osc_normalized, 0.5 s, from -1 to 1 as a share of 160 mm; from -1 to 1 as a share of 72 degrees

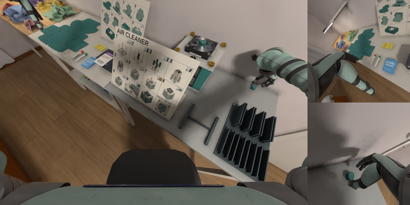R 536 -598 37, -1 0 -100, -9 -100 0, 42, tips 13 12 105, 18 67 105, 3 66 105. L 658 475 293, -2 -2 -100, -85 -53 2, 81, tips 13 11 103, 18 -88 105, 3 -90 105. Base. Head 0 52. Camera 150 0 516, 49 0 -87, 0 -100 0

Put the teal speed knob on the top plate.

[0.003, -0.001, -0.135, 0.000, -0.006, 0.000, -0.05, 0.000, 0.000, 0.000, 0.000, 0.000, 0.000, 0.000, 0.000, 0.000, 0.000, 0.000, 0.000, 0.000, 0.000, 0.000, -1.00, 0.000, 0.000, 0.000, 0.000, 0.000, 0.000, 0.000, 0.000, 0.000, 0.000, 0.000, 0.000, 0.000, 0.000]
